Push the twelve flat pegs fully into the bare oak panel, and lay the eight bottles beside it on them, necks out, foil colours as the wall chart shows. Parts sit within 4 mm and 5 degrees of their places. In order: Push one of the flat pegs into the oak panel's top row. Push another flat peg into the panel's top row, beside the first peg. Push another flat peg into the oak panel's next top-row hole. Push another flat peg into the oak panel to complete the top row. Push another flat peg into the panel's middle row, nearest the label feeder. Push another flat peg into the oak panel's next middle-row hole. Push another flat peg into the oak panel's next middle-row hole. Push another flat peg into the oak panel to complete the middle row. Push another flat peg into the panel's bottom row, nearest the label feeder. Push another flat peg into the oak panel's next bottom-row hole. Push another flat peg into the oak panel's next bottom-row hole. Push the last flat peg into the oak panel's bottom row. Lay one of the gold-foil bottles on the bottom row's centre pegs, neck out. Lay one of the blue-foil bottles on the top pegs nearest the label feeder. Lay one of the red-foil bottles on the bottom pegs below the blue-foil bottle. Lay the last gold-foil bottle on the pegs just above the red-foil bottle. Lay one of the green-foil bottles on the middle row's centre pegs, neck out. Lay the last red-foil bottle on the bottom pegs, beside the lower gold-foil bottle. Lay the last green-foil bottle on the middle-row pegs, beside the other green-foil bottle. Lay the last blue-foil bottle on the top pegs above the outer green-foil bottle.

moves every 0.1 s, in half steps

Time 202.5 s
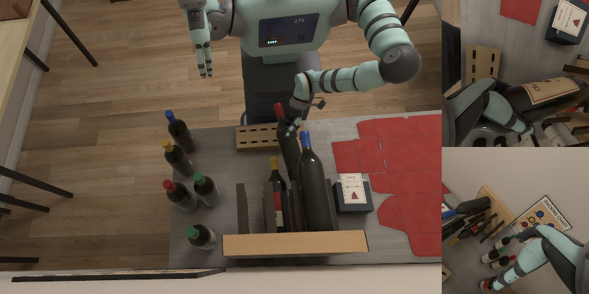C566 R470632364500600500503500400081t513490603i518589604m503590605e428609446 L528735354449518416487402487069t512498606i518415605m503419605e590654364

L544548513477526497500
L538546516483518498500
L530538516489510498500
L517520511
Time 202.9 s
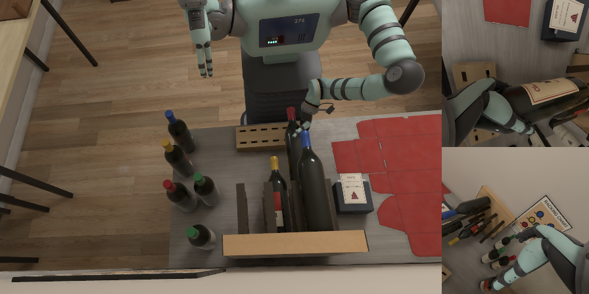C566 R470632364500600500503500400081t513490603i518589604m503590605e428609446 L535747356437510423485401499069t512498606i518415605m503419605e597666363

L503502505496502499500
hold
hold
L498496474492500500500t496478500i500520503m502519499
